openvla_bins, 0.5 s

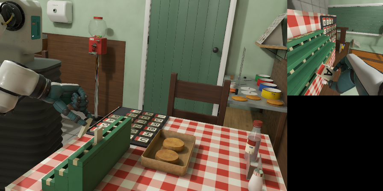R -169 68 736, 74 68 2, 21 -25 94, 19, tips 16 22 125, 15 67 125, 7 45 62, -10 43 56, -22 42 51. Base. Camera 498, 7 -95 -29

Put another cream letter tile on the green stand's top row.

128 144 87 112 148 100 10 128 127 129 129 129 129 128 128 128 128 128 128 128 128 128 128 128 128
